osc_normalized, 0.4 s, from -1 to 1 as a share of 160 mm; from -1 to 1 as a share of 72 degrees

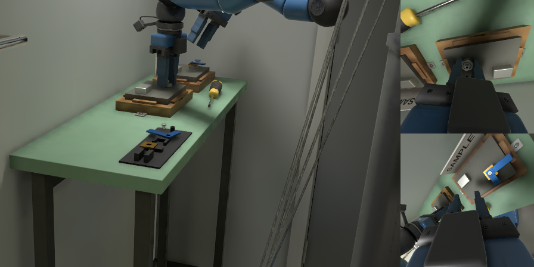R 391 -369 134, 45 16 -88, -59 -68 -43, 35. L 448 -168 57, 1 0 -100, 50 86 0, 26. Base. Camera 275 1188 376, 5 -95 -32, -99 -8 6

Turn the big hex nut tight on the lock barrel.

[0.000, 0.000, 0.000, 0.000, 0.000, 0.000, 0.26, 0.004, 0.001, 0.004, 0.000, 0.000, 0.000, 0.19, 0.000, 0.000, 0.000]
